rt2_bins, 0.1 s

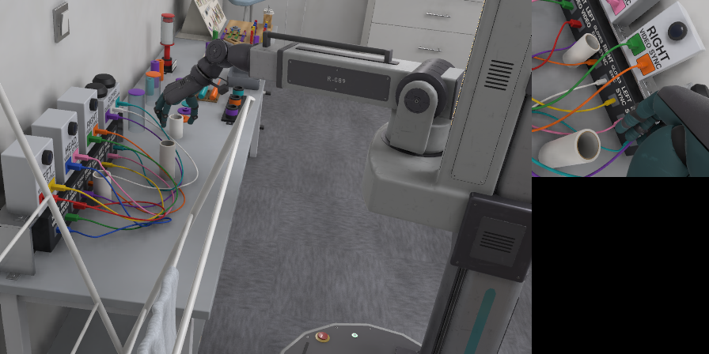R 685 -63 173, 13 -20 -97, 79 62 -2, 60, tips 15 9 122, 21 85 123, 4 84 123, -12 86 120, -28 86 105. Base. Camera 51 1366 874, 22 -85 -48, -95 -30 10

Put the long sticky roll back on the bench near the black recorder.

0 121 119 140 128 128 128 92 128 128 128 128 128 128 128 128 128 128 128 128 128 128 128 128 128 128
